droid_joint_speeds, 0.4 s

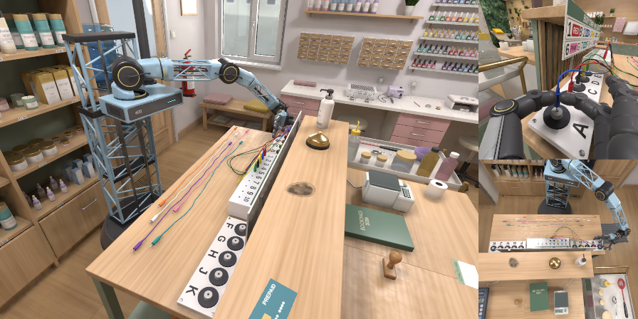R joints -59 87 5 43 -77 100 -137, 682 565 65, 67 -73 -13, -73 -68 0, 3, tips 0 -15 158, 30 95 176, 0 12 160, -30 95 176. Torso joints 591. Camera 1168 -727 682, -46 72 -52, 83 56 4

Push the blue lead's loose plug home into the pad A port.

[-0.02, 0.05, 0.00, -0.08, 0.01, 0.02, -0.04, 1.00, 0.000, 0.000, 0.000, 0.000, 0.000, 0.000, 0.000, 0.000, 0.000, 0.000, 0.000, 0.000, 0.000]
